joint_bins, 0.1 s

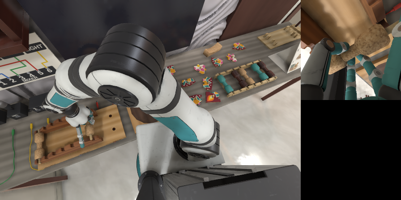R joints -67 29 108 0 44 146, 255 470 157, 0 -1 -100, 21 -98 1, 20, tips 0 -18 146, 114 -37 128, 10 15 152, -10 15 152, -117 -38 125. Torso joints 679. Base. Camera 2 180 843, 43 -7 -90, -16 -99 0

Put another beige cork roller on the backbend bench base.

128 131 127 128 125 128 10 128 128 128 128 128 128 128 128 128 128 128 128 128 128 128 128 128 128 128
